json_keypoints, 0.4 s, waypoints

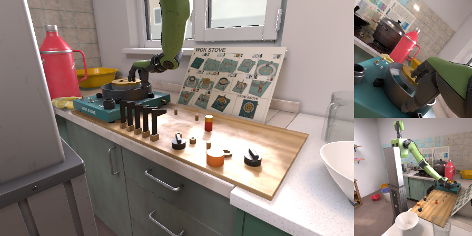R 327 -522 931, 51 2 -86, 86 7 51, 65, tips 14 7 127, 23 90 128, 4 84 128, -11 45 104. Base. Camera -405 -69 1097, 69 -63 -35, -68 -73 -2
{"arm": {"points": [266.1, -524.4, 1034.3, 290.7, -525.3, 909.5, 363.3, -519.0, 952.4], "thumb": [14.5, 7.4, 126.6], "index": [22.7, 90.2, 127.9], "middle": [4.4, 83.6, 128.0], "ring": [-11.0, 44.6, 103.5]}, "base": [0.0, 0.0, 0.000]}

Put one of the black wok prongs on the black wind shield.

{"arm": {"points": [266.4, -524.8, 1034.0, 277.4, -526.7, 901.2, 377.0, -517.7, 960.1], "thumb": [15.4, -11.5, 122.9], "index": [23.4, 105.1, 124.3], "middle": [6.1, 106.2, 125.7], "ring": [-10.4, 40.3, 67.2]}}
